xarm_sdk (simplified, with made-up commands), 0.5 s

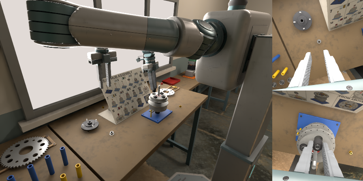R 430 61 193, -20 -5 -98, 25 -97 0, 23. L 428 420 298, 0 0 -100, -1 -100 0, 32. Base. Camera -228 752 579, 71 -58 -40, -63 -78 1
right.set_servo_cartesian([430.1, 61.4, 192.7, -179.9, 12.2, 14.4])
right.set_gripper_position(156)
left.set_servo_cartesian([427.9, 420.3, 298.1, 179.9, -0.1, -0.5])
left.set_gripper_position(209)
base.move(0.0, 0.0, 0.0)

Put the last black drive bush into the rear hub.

right.set_servo_cartesian([430.6, 61.0, 162.9, -179.8, 12.1, 14.4])
right.set_gripper_position(2)
left.set_servo_cartesian([428.0, 420.0, 298.1, 179.9, -0.1, -0.5])
base.move(0.0, 0.1, 0.0)
